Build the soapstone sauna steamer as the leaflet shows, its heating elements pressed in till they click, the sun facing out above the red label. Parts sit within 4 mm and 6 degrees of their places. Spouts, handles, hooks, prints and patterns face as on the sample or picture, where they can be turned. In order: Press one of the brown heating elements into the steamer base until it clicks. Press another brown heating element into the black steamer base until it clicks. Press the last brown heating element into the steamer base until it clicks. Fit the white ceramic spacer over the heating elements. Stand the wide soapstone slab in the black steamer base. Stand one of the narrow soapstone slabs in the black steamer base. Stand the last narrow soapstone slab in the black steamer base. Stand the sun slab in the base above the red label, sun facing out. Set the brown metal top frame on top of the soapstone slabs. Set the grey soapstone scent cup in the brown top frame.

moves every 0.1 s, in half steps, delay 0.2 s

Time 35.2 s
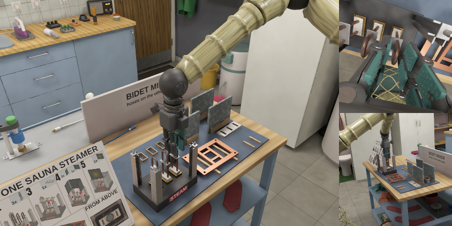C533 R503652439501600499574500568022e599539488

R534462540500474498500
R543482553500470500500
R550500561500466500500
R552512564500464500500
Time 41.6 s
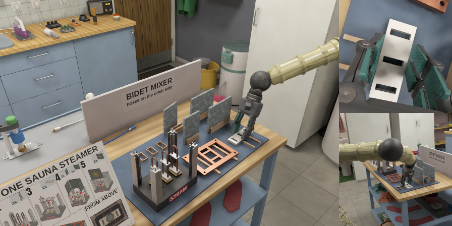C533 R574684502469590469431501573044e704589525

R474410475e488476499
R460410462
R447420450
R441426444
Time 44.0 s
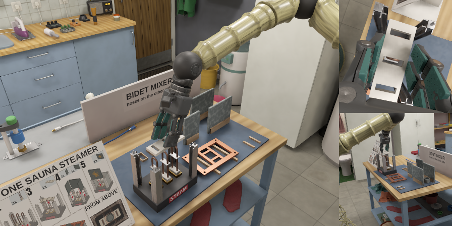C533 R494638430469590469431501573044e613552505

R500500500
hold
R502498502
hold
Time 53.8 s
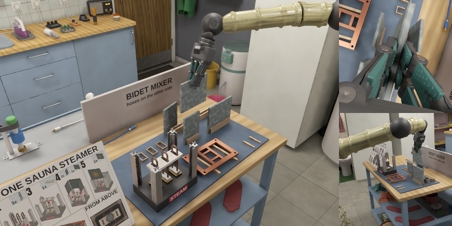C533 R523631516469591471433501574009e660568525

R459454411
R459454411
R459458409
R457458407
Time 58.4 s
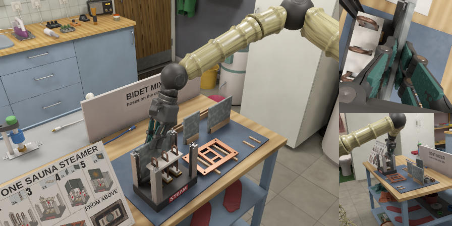C533 R485651441470591470432501573009e607561505

hold
hold
R500504500500498500516
R500500498
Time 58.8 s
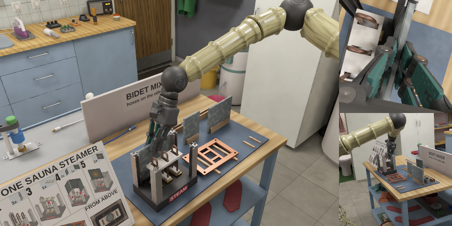C533 R485653441469591471432501573009e606562505

R500500500500500500500
hold
R500498498
hold
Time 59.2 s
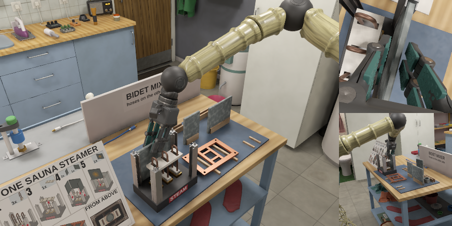C533 R485653442470591471432501573026e606562505

hold
R500500500
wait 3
R500484500
R500466500
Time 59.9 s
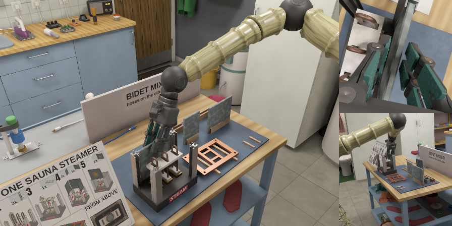C533 R485653441469591471432501573026e606562505

R500448500
R502442500500500500508
R509448511
R515456526
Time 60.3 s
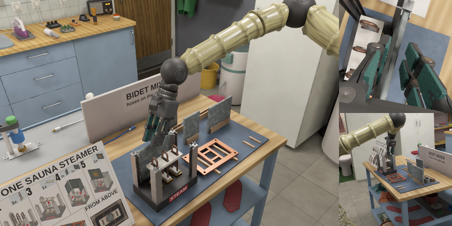C533 R485646442469591471432501573026e608559505

R527470547
R538484564500500498500
R546496577
R548504581
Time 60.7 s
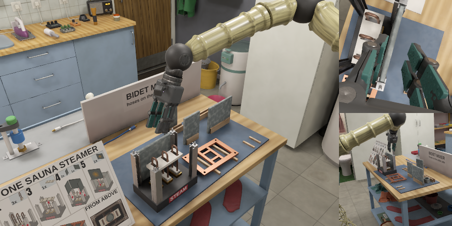C533 R490636449469591471432501573034e615556508

R548512583
R550520585502502498500e565516531
R550524583e564514527
R550522581e562520526
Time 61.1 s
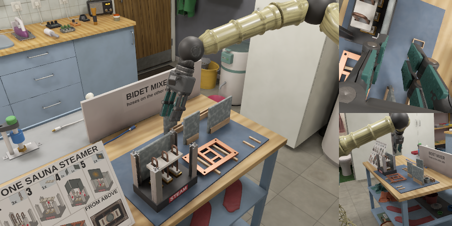C533 R501638467470591471432501573034e629559516

R548526581e560524524
R546528579
R543526571
R536522560
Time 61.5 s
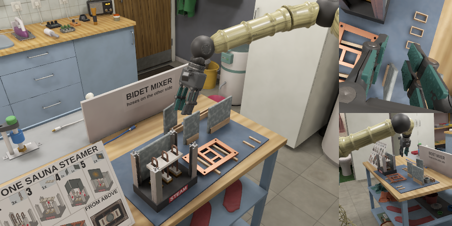C533 R513644486470591472432501574034e644564521

R526518545
R515512530
R509506513
hold
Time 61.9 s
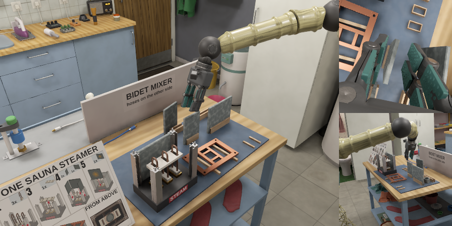C533 R520648498470591472432501574034e653569525

R500500498
hold
hold
hold
R498498498
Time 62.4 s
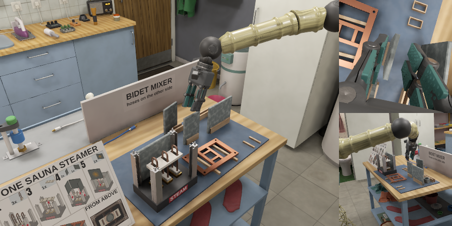C533 R521649499470591472432500574034e655570525

hold
R498500498
hold
hold
hold
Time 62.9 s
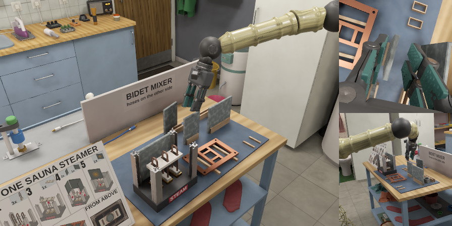C533 R521649498470591472432501574034e654569525

R500510498502500500500
R502524498
R502536498
R500542500500502500500
R498542500
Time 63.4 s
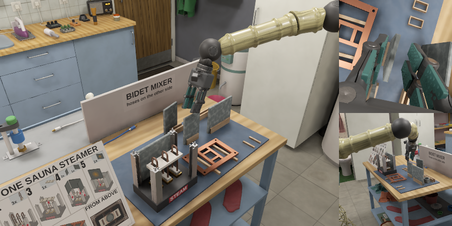C533 R521651498470591473432500574034e654570525

R498536498
R500528498
R502520500
hold
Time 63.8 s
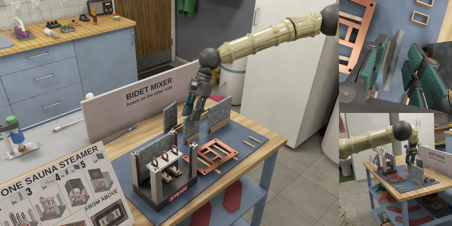C533 R521661498470591473433500574034e652574526

hold
R498498498500500500466
hold
R500500500
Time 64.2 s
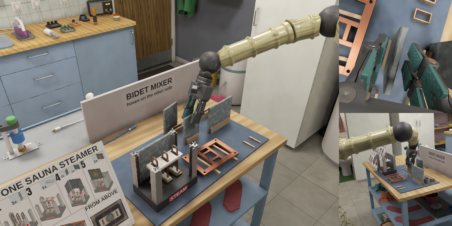C533 R521663498470591473433500574034e652575526

hold
hold
hold
hold
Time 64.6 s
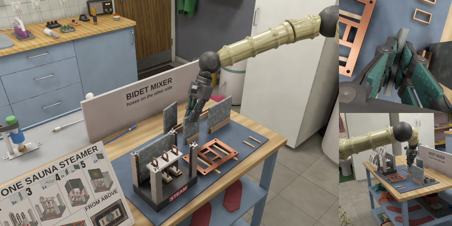C533 R521663498470591473433500574009e652575526

hold
R500486498
R500470498
R498450498
R500436496
R499434490500510500500
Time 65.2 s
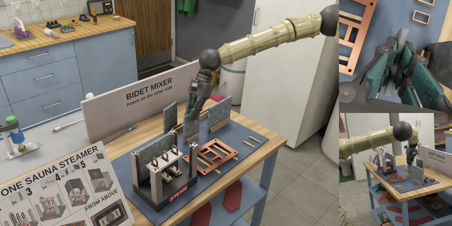C533 R521660498470591473433500574009e653574526

R496434481500522500500
R495440473500528500500
R495446469500534500500
R495450469502536500500
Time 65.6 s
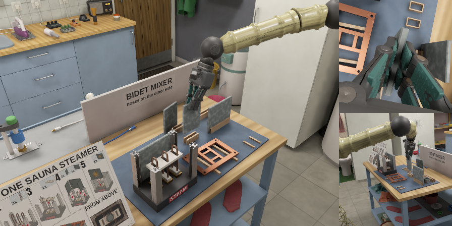C533 R520648496468591475439500579009e655567524

R493450467500536500500
R494452465500536500500
R494454465500536500500
R494456463500536500500
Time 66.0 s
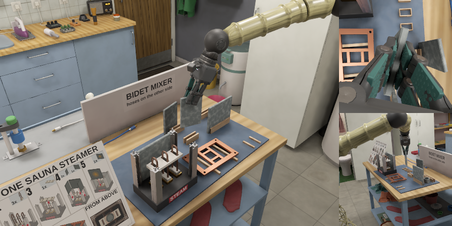C533 R519636489462592486466500594009e655555520

R492456459500536500500
R492458459500536500500
R492458459500536500500
R492460459500536502500
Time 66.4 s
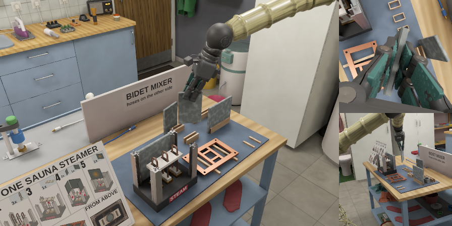C533 R517627480460592497493500600009e652541513

R492462457502536502500
R495462455502536500500
R493462455500536500500
R493466455500536500500
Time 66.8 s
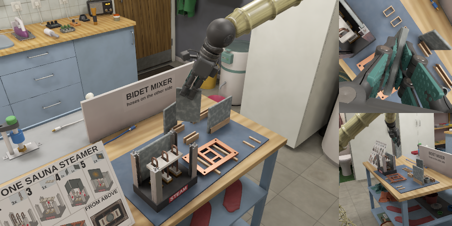C533 R515619471460591509521500598009e646527504

R493468453500536500500
R493470451500536500500
R491472449500536500500
R491478449500534502500
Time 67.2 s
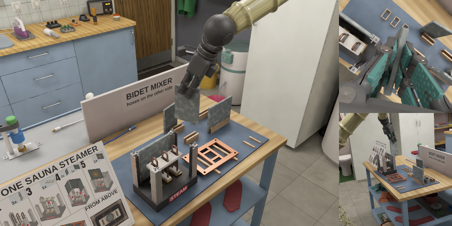C533 R513612461464591519547500588009e639515491

R491486451500532502500
R494498457500526500500
R494510465500520500500
R496520478
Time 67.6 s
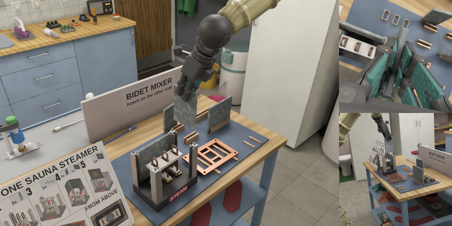C533 R511608452469591527566500575009e630506477

R499524488500502500500
R501514494
R500502496
hold
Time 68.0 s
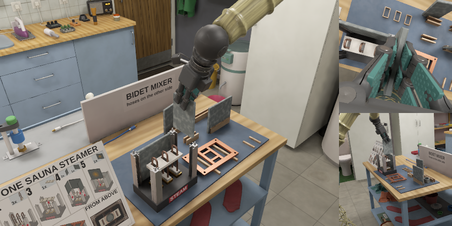C533 R510613446472591530573500569009e624504472

hold
R500510502
R498522504498502498500
R498522502
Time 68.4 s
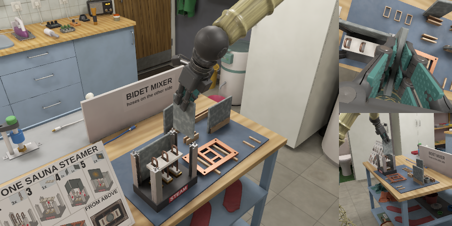C533 R510614446472591530573500569009e623504471

R500516500
R502512498
R502514498
R500520500
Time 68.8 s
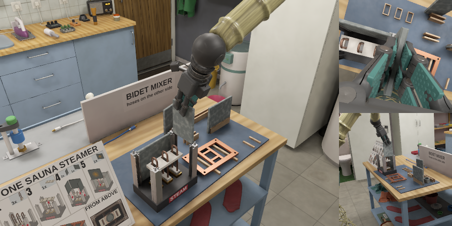C533 R510619447473592529573500568009e621506472

R500524500
R502530498
R502534498
R500538498
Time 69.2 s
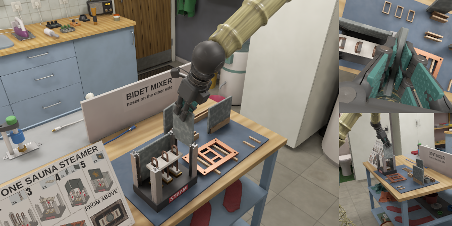C533 R510624447473592529573500568009e618508472

R500540500
R502550500
R500560500
R500566500
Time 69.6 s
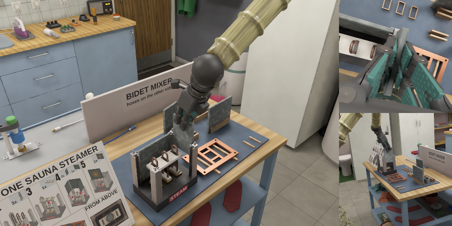C533 R510634447473592529573500568009e614510472

R500564498
R500546500
R502532500
R502520500
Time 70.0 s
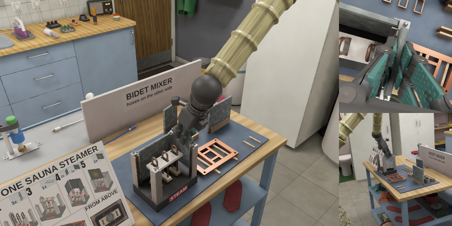C533 R510649447473592529573500568009e606515472

R500514500
hold
R500502500
hold
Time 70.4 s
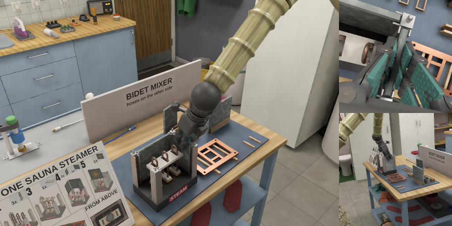C533 R510653447473592529573499568009e603518472

hold
R500502500500500500516
R500500500
hold
hold
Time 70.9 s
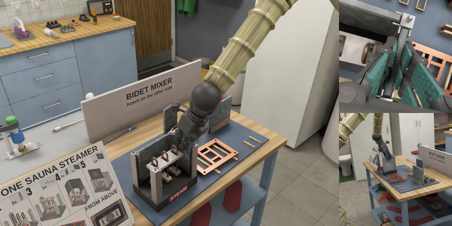C533 R510653447473592529573500568016e603518472

hold
hold
hold
R500482500
R500462500
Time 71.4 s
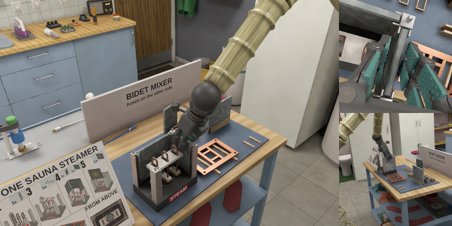C533 R510653447473592529573500568025e603518472

R502444500
R500438502
R497448514498506498500
R495462530498514498508
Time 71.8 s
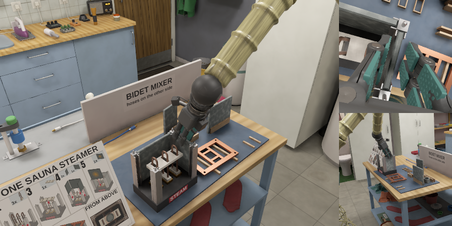C533 R510646447473592529573500568025e607515472

R492476541494522495500
R493486550493530493500
R490494555492534495500
R490500557492536495500
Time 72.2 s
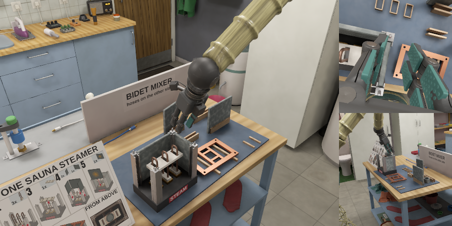C533 R509637453478593529580500561033e612513474

R490504557490536495500
R490506557490536495500
R490508557492536497500
R490510555492536499500
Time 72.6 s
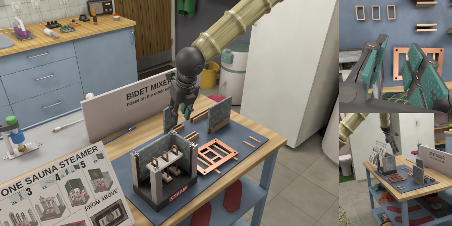C533 R507636465490596527593500537033e611518479

R490510555490536499500
R490512557490536499500
R490514557490536499500
R489514553490534501500
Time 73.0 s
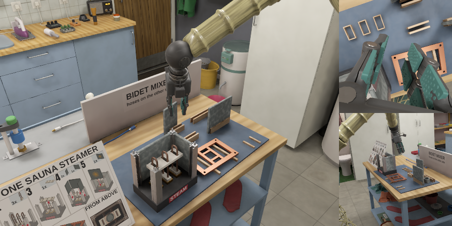C533 R505638478498598521600499510033e610523483

R491516553490536501500
R490516555490536501500
R490516555492536503500
R491516553491536505500
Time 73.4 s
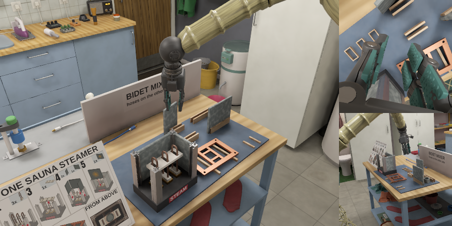C533 R503642491504599513598499482033e608530488

R491518553491534505500
R491518553491534505500
R491518551491532505500
R491516547493526505500
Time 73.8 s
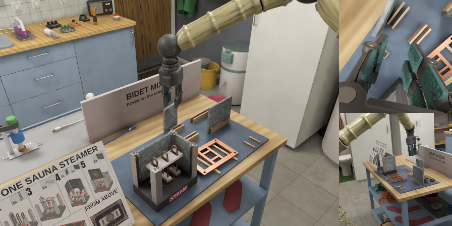C533 R501646503503600505590499456033e608537493

R492514541498516502500
R493512533
R494506518
R500502504
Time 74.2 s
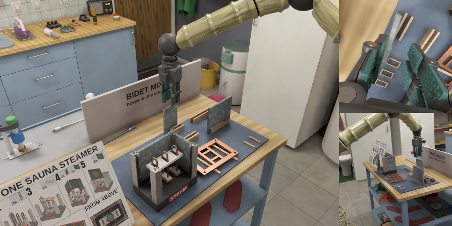C533 R500650514501600499579498439033e608543497

hold
hold
R500516498500500502500
R500534498
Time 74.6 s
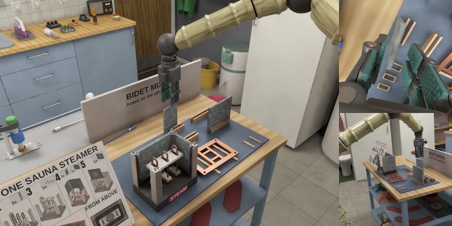C533 R499651516501600499579499439033e607545498

R500546500
R500548498
R500540498
R500526500
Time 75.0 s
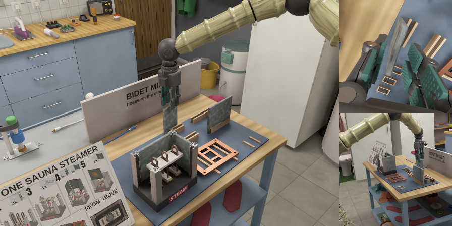C533 R499656516500600499579499439033e606548499

R500512500
hold
hold
R500498500500500500467
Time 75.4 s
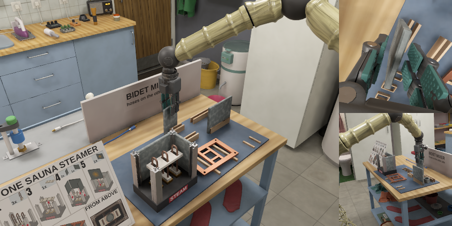C533 R499664516500600499579499439033e605551499

hold
hold
R500500498
hold
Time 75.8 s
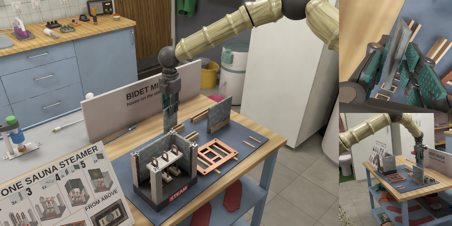C533 R499663516500600499579499439026e605551499

hold
hold
hold
R500486500
R500470500
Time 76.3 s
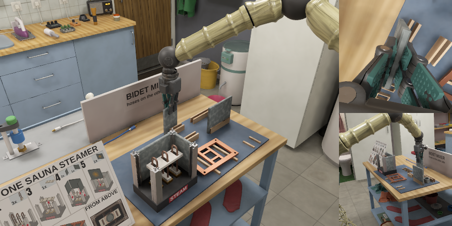C533 R499663516500600499579499439009e605551499

R500450498
R501436494500498500500
R497420486500490500500
R494412475500482500500
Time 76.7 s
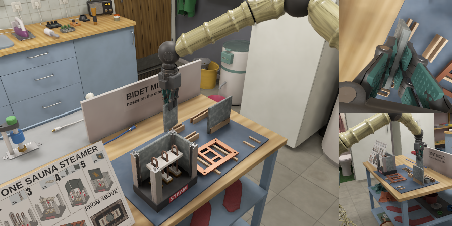C533 R499658516501600499579499439009e606548499

R492412459500472500500
R490418443500466502500
R489424431500466502500
R488432424500464500500
